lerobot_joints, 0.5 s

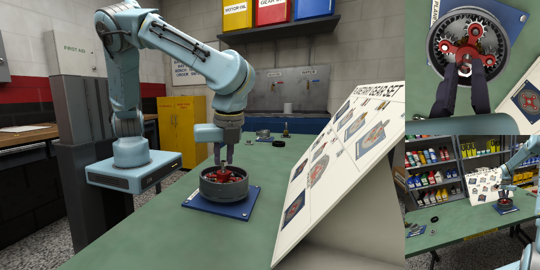R joints 49 42 42 91 -42 76 35, 548 -179 102, -10 17 -98, 86 51 0, 18. Torso joints 496. Camera 698 -627 256, -42 88 -20, 90 42 -3
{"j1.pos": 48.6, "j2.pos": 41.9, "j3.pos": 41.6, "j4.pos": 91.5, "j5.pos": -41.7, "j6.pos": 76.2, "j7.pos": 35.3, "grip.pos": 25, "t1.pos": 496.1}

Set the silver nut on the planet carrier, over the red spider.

{"j1.pos": 48.3, "j2.pos": 42.7, "j3.pos": 41.0, "j4.pos": 92.1, "j5.pos": -41.6, "j6.pos": 74.4, "j7.pos": 36.2, "grip.pos": 0, "t1.pos": 496.1}
